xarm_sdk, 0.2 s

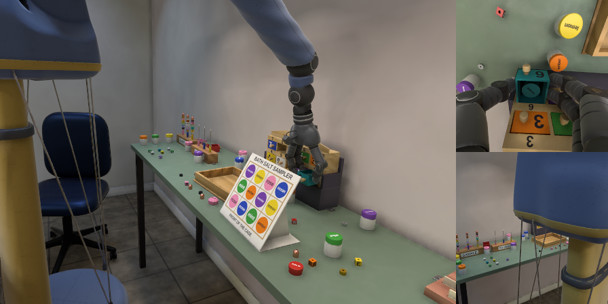R 539 -836 122, 22 -6 -97, 26 96 0, 54, tips 0 -39 177, 15 38 178, -15 37 178. Base. Camera -338 -1343 442, 68 68 -26, 72 -70 4
arm.set_servo_cartesian([538.6, -835.5, 121.6, -179.9, 13.3, 164.8])
arm.set_gripper_position(302)
arm.move_thumb(0.0, -39.2, 176.7)
arm.move_index(15.2, 37.8, 178.2)
arm.move_middle(-15.2, 37.0, 177.9)
base.move(0.0, 0.0, 0.0)

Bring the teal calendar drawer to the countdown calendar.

arm.set_servo_cartesian([538.9, -835.4, 121.4, -180.0, 13.2, 164.7])
arm.set_gripper_position(330)
arm.move_thumb(0.0, -41.4, 176.7)
arm.move_index(15.2, 39.8, 178.2)
arm.move_middle(-15.2, 41.0, 177.9)
